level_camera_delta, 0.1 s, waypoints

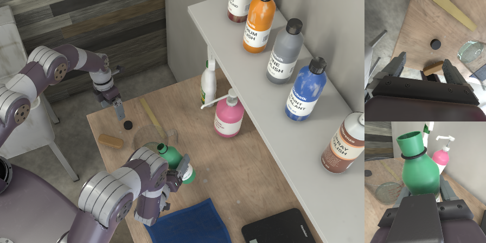R -13 1310 596, 39 24 89, 85 -46 -25, 64. L -251 1393 833, 13 96 -24, 67 -26 -70, 94. Camera 1476, 0 87 49, 100 0 0

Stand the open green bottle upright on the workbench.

R492521477509489540491 L500500500501501500501
